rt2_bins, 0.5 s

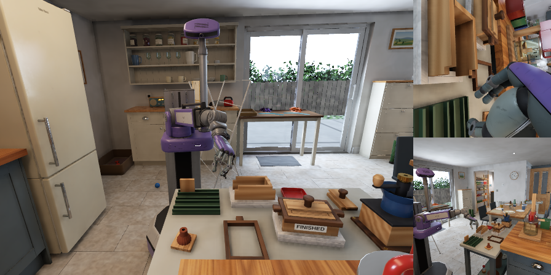R 659 173 115, 28 -43 -86, 83 56 -1, 33, tips 14 24 122, 24 71 123, 6 71 123, -9 32 78, -18 32 70. Base. Camera 1366 69 458, -96 8 -28, 9 100 -2

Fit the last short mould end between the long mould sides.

0 117 78 126 128 127 60 166 128 128 128 128 128 128 128 128 128 128 128 128 128 128 128 128 128 128
